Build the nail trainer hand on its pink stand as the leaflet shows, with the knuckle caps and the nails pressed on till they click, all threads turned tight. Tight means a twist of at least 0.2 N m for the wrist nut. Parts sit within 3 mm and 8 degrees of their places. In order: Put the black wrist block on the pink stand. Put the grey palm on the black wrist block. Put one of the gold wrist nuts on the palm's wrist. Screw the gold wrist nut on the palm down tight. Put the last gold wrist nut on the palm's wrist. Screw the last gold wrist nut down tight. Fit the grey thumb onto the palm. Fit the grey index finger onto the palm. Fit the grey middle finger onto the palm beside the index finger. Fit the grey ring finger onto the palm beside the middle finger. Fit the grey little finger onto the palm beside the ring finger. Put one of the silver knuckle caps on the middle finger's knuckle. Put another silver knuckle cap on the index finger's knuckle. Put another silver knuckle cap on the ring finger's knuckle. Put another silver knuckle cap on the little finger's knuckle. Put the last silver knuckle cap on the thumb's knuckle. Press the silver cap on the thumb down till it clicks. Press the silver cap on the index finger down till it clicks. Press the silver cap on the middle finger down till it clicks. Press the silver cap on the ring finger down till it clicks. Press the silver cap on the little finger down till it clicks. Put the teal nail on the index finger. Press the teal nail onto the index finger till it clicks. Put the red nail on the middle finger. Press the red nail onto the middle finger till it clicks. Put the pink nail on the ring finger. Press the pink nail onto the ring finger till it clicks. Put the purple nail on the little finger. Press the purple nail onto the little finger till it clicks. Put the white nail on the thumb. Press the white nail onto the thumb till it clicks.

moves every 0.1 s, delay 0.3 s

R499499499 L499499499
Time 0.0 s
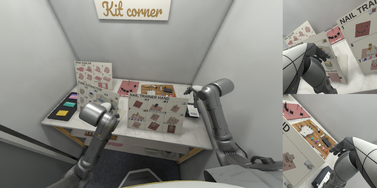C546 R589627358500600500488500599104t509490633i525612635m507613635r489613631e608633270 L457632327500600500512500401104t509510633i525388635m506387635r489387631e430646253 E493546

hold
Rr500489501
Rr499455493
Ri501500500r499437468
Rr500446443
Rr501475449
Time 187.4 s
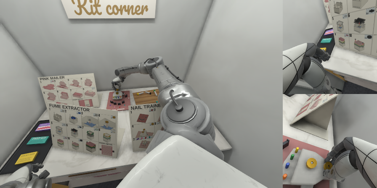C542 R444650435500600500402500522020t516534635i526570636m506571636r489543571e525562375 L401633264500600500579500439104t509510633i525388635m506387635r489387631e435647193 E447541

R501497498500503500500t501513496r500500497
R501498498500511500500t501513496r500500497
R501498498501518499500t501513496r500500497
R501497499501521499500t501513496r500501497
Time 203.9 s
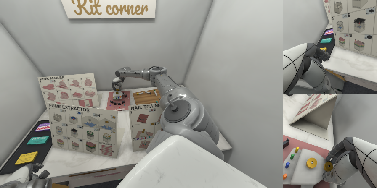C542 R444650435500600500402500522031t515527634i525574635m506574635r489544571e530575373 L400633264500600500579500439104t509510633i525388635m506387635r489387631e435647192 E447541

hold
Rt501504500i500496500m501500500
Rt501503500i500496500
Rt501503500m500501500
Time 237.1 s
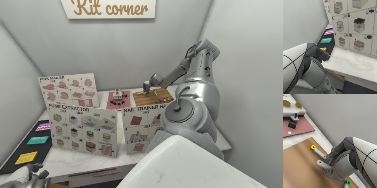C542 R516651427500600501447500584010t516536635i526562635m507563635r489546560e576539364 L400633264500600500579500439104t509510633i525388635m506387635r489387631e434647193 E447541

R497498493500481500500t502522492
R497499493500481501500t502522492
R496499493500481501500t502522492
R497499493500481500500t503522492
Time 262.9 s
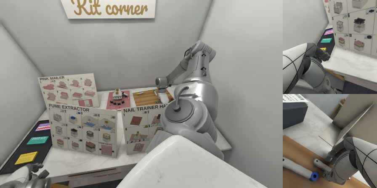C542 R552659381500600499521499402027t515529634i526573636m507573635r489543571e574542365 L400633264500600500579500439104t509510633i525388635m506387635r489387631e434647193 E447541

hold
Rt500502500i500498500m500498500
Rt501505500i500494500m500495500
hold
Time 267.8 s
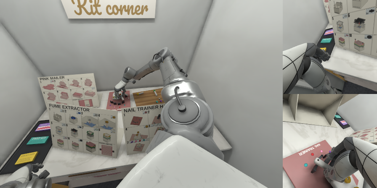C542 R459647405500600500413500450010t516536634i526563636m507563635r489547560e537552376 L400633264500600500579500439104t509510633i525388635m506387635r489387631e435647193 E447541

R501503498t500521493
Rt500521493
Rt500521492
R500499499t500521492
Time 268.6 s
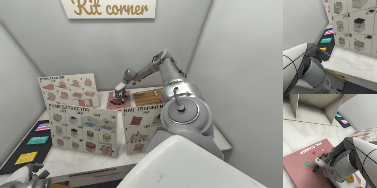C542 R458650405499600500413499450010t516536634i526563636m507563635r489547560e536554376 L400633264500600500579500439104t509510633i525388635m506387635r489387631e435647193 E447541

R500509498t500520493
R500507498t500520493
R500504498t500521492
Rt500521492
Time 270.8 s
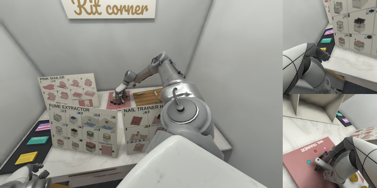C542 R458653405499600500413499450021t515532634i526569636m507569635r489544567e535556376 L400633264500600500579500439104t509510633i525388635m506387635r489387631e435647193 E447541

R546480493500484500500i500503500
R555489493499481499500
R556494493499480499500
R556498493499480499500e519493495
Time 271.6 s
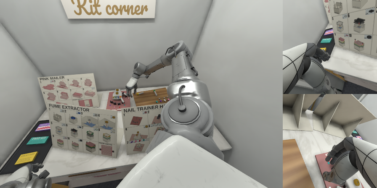C542 R488638402500600501436501423028t515528634i526573635m507573635r489543571e554543373 L400633264500600500579500439104t509510633i525388635m506387635r489387631e435647193 E447541

R556499493500481499500
R556499493500481499500
R556499492499481499500
R557500492499480499500
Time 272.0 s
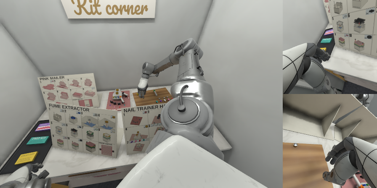C542 R511638399499600501460501408028t515528634i526573635m507573635r489543571e563540370 L400633264500600500579500439104t509510633i525388635m506387635r489387631e435647193 E447541

R557501492500480499500
R556503492500481499500
R555507492500481498500
R548515493500482498500e504500498
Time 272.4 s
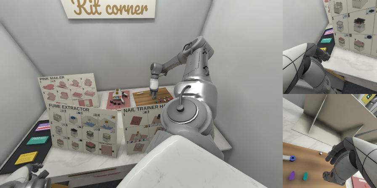C542 R534638397499600501487501401028t515528634i526573635m507573635r489543571e572537366 L400633264500600500579500439104t509510633i525388635m506387635r489387631e435647193 E447541

R539521494499484499500e498504502
R524521497500487499500
R512518498500491499500
R504510498
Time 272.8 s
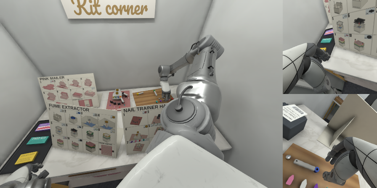C542 R556641394500600501514501401028t515528634i526573635m507573635r489543571e577535362 L400633264500600500579500439104t509510633i525388635m506387635r489387631e434647193 E447541

R502503498
hold
hold
R503503499
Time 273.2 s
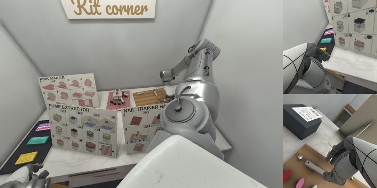C542 R563649393500600500527500404028t515528634i526573635m507573635r489543571e576538364 L400633264500600500579500439104t509510633i525388635m506387635r489387631e435647192 E447541

R505507500
R506512501
R506515500
R504516499
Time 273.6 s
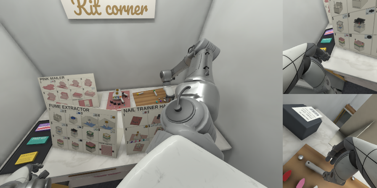C542 R564650393500600500527500404028t515528634i526573635m507573635r489543571e576539364 L400633264500600500579500439104t509510633i525388635m506387635r489387631e435647193 E447541

R501515498
R500511499
R500508499
hold
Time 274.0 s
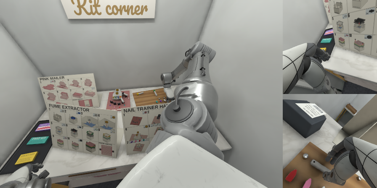C542 R566656394500600500527500404028t515528634i526573635m507573635r489543571e574543365 L400633264500600500579500439104t509510633i525388635m506387635r489387631e434647193 E447541

hold
hold
Rt500501500i500498500m500499500
Rt501504500i500495500m500496500
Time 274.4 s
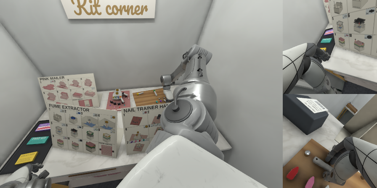C542 R566660394500600500527500404028t515528634i526573635m507573635r489543571e572545366 L400633264500600500579500439104t509510633i525388635m506387635r489387631e435647193 E447541

hold
Rt501504500i500495500m500496500
Rt500503500i500495500m500495500
Rt500503500i500495500
Rt500503501i500494500m500495501
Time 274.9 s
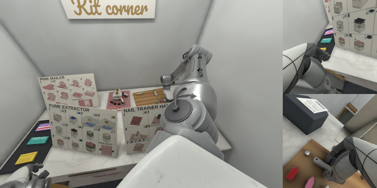C542 R566660394500600500527500404021t515532634i526568635m507569635r489543571e572545366 L400633264500600500579500439104t509510633i525388635m506387635r489387631e435647193 E447541

Rt500503500i500494499m500495500
Rt500499500i500499500m500495500
Rt501506499i499497499m500498499
Rt502515496i498494498m499495497r500500498
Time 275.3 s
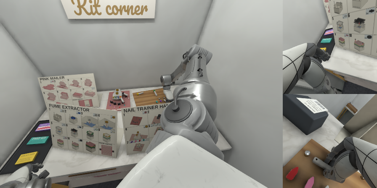C542 R566660394500600500527500404014t516534635i526564636m507564636r489543571e572545367 L400633264500600500579500439104t509510633i525388635m506387635r489387631e435647193 E447541

Rt503523492i498490496m499492495r500500497
Rt502523492i498489496m499491495r500500497
R500492498t502522492i498488495m499490495r500500497
R500483499t502522493r500500497
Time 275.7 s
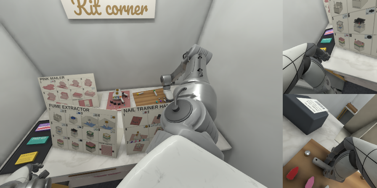C542 R566660394500600500527500404012t516535635i526562636m507563635r489543570e572545366 L400633264500600500579500439104t509510633i525388635m506387635r489387631e435647193 E447541

R498472499500503500500t502522493i497488496r500500497
R493464499500507500500t502522492r500500497
R482461500500512500500t502522492m500490496r500501497
R470464502500516500500t502522492r500501497
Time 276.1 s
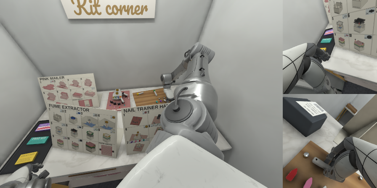C542 R566656394500600500526500404010t516536634i526562635m506563635r489543566e574543365 L400633264500600500579500439104t509510633i525388635m506387635r489387631e435647192 E447541

R459473503500518500500t502521492
R452482503500519501500t501521492r500501498
R450490503499519501500t501521492
R450495503499519501500t501521492r500501499e482505510
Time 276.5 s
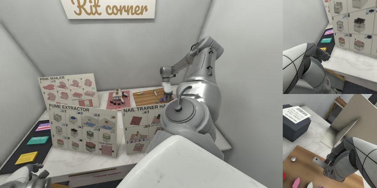C542 R556641395500600501508501400010t516536634i525563636m507563635r489544562e578536362 L400633264500600500579500439104t509510633i525388635m506387635r489387631e434647193 E447541

R449498503500519501500t501522492r499502499
R448498503501519500500t501522492
R449499502500519500500t501521492
R449499503500519501500t501521492
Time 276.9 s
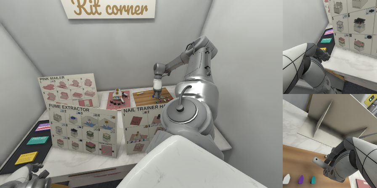C542 R536638397500600500481500402010t516536634i525562636m507563635r489546561e573537365 L400633264500600500579500439104t509510633i525388635m506387635r489387631e434647193 E447541

R449499503501519502500t501521492
R449499503501519501500t501521492
R449499503501518501500t501521492e478503508
R448499503501518501500t501521492e479504507
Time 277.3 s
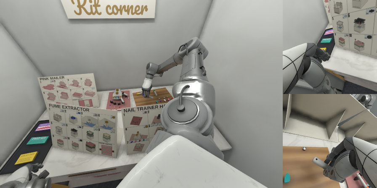C542 R514638399501600500455500411010t516536634i525562636m507563635r488547560e566539368 L400633264500600500579500439104t509510633i525388635m506387635r489387631e435647193 E447541

R448498503501519501500t501521493e480507507
R449499503501519501500t501521493e480506506
R449499503501519501500t500521493
R449499503501519501500t500522493
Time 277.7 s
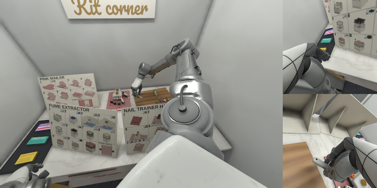C542 R493638400501600500433501426010t516536634i525562636m507563635r488547560e559541371 L400633264500600500579500439104t509510633i525388635m506387635r489387631e435647193 E447541

R449501503501519501500t500522493
R449503503501519501500t500522492
R453506503501518501500t500522492
R459510502501516501500t500522492
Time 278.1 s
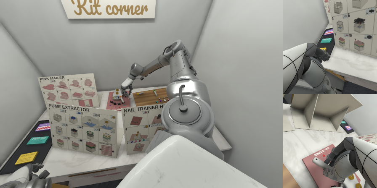C542 R472638402501600499415501447010t516536634i525562636m507562635r488547560e550543374 L400633264500600500579500439104t509510633i525388635m506387635r489387631e435647193 E447541

R472513501502512501500t500522492
R484513500502509501500t500522492
R494508499501505501500t500522492
Rt500522492
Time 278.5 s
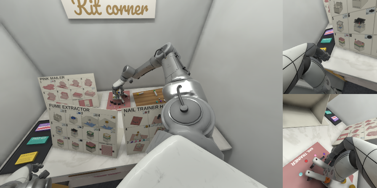C542 R453641404501600499405501469010t516536634i525562636m507563635r488547560e539546375 L400633264500600500579500439104t509510633i525388635m506387635r489387631e435647193 E447541

Rt500522492
Rt500522492
R501500498t500522492
R501503494500501501500t499521492
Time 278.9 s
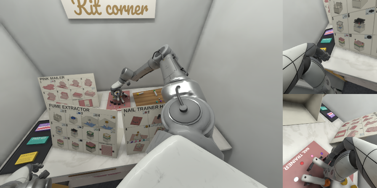C542 R451644404500600500403500475010t516536634i525562636m507563635r488547560e537548376 L400633264500600500579500439104t509510633i525388635m506387635r489387631e435647193 E447541

R502505490t499521492
R502506491500501501500t499521492
R501505495t499522493
R500504498t499521493
R500504499t499521493
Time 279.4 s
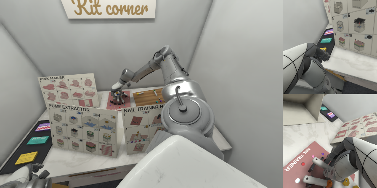C542 R451646402499600500403499476010t516536634i525562636m507563635r488547560e538549376 L400633264500600500579500439104t509510633i525388635m506387635r489387631e435647193 E447541

R500504499t499522492
R500503498t499522492
R500501498t499522492
Rt499522492
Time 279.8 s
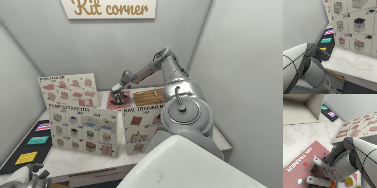C542 R451649401499600500403499476011t516536634i525562636m507563635r488547560e538551376 L400633264500600500579500439104t509510633i525388635m506387635r489387631e435647193 E447541

Rt499522492
Rt499521493i499489496
R501500499t499521493
R501504499t499522493
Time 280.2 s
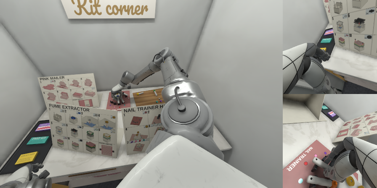C542 R451650401499600500403499476010t516536634i525562636m507563635r488547560e538552376 L400633264500600500579500439104t509510633i525388635m506387635r489387631e435647193 E447541

R500508498t499522492
R500509498t499522492
R500507498t499522492
R500503499t499522492
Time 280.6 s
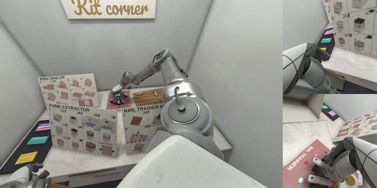C542 R451651402499600500403499476010t516535634i527562636m507563635r488547560e538552376 L400633264500600500579500439104t509510633i525388635m506387635r489387631e435647193 E447541

Rt499522492
R500500498t499522492
Rt499522492
Rt499517495i498492497m499493497
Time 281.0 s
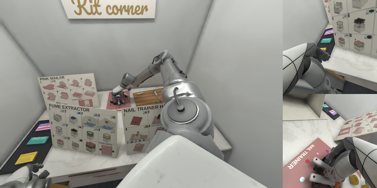C542 R451654402499600500403499476010t516536634i527562636m507563635r488547560e537555376 L400633264500600500579500439104t509510633i525388635m506387635r489387631e435647193 E447541

Rt499506498i499497499m500498499
Rt500499500i500501500m500501500
hold
Ri500501500m500501500
Rt500500499i500501500m500501500
Rt500498500i500503500m500503500
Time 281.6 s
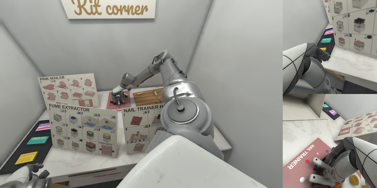C542 R451654401499600500403499476013t516533635i527563636m507563635r488547560e537555376 L400633264500600500579500439104t509510633i525388635m506387635r489387631e435647193 E447541

Rt499496500i500507500m500505500r500498503
Ri499506500r500499505
Rt499496500i499506500r501499506
R500497499t499495500r501499506
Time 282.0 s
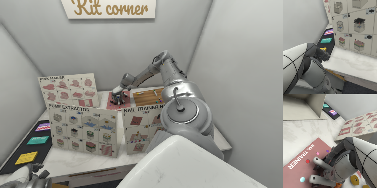C542 R451654401499600500403499476016t516533634i527565636m507566635r488547560e537555376 L400633264500600500579500439104t509510633i525388635m506387635r489387631e435647193 E447541

R500491499i500506501r500499505
R501482499501500499500i501506501r500498504
R504472501t499496501i500502501r500499503
R510466503i500502500m500503500
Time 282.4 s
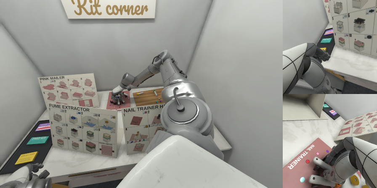C542 R451654401499600500403499476021t515531634i525568635m507569636r489545567e537555376 L400633264500600500579500439104t509510633i525388635m506387635r489387631e435647193 E447541

R525470509t500500501
R539479514500501500500t500502500e524484496
R547488518e526489495
R548493519e525497495
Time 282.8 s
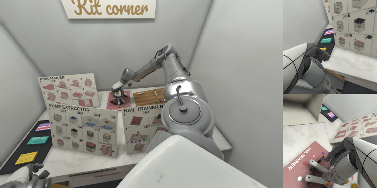C542 R454642403499600501403500476028t515527635i525572636m507571636r489544571e540547375 L400633264500600500579500439104t509510633i525388635m506387635r489387631e435647193 E447541

R549497519
R548498519
R548499519
R548499519500501499500
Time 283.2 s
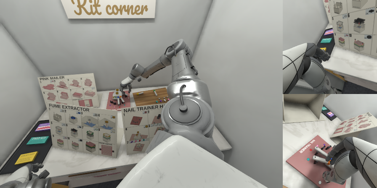C542 R473638411499600501403499477028t515529635i525573636m507572636r489544571e552542373 L400633264500600500579500439104t509510633i525388635m506387635r489387631e435647193 E447541

R548499519
R548499519
R548499519
R548499519
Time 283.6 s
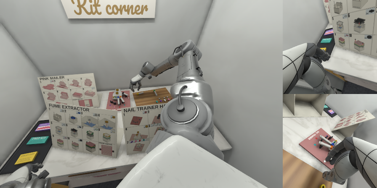C542 R493638419500600501403500478028t515529635i525573636m507572636r489544571e562542370 L400633264500600500579500439104t509510633i525388635m506387635r489387631e435647193 E447541

R548500519
R547501519500501500500
R547504518
R546509517
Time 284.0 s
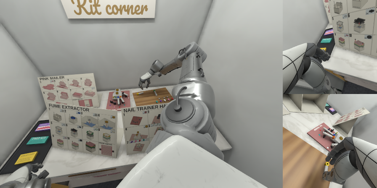C542 R514638428499600501403500478028t515529635i525573636m507572636r489544571e567544369 L400633264500600500579500439104t509510633i525388635m506387635r489387631e434647193 E447541

R539515515e490531505
R530520512e486535504
R517520507e488534502
R508518501
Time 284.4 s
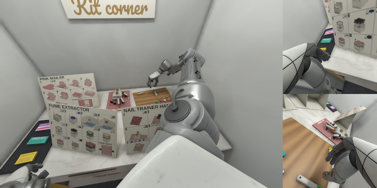C542 R533641436499600500402499478028t515529635i525573636m507572636r489544571e568551369 L400633264500600500579500439104t509510633i525388635m506387635r489387631e434647193 E447541

R503510498
R500502498
R500499498
hold
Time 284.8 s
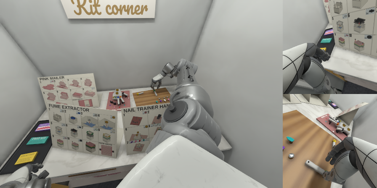C542 R540649439499600500402499478028t515529635i525573636m507572636r489544571e564563369 L400633264500600500579500439104t509510633i525388635m506387635r489387631e435647192 E447541

hold
R500502495500501499500
R500506491
R500510489
R500514489
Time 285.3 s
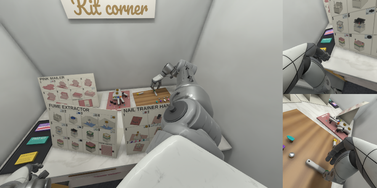C542 R540650439499600501402500478028t515529635i525573636m507572636r489544571e564564370 L400633264500600500579500439104t509510633i525388635m506387635r489387631e435647193 E447541

R500516492
R500515496500500500500
R500512498
R500508498
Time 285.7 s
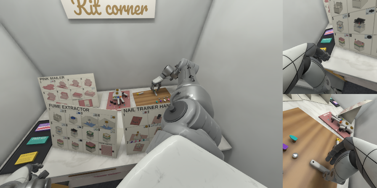C542 R540654436500600500402500479028t515529635i525573636m507572636r489544571e566563369 L400633264500600500579500439104t509510633i525388635m506387635r489387631e434647193 E447541

R500503498
R500500498
hold
Ri500499500
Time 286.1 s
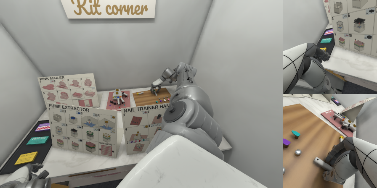C542 R540660435500600500402500479028t515529635i525573636m507572636r489544571e564568369 L400633264500600500579500439104t509510633i525388635m506387635r489387631e435647192 E447541

Rt500503500i500498500m500498500
Rt501506500i500494500m500494500
hold
Rt501507500i500494500m500494500
Rt501507500i500494500m500494500
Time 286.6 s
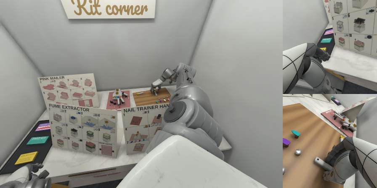C542 R540660436500600500402500479027t515529635i525573636m507572636r489544571e564569369 L400633264500600500579500439104t509510633i525388635m506387635r489387631e435647193 E447541

Rt501507500i500494500m500494500
Rt501508499i500494500m500494500
Rt501508498i500497499m499497499
Rt502516495i499495498m499494497r500500498
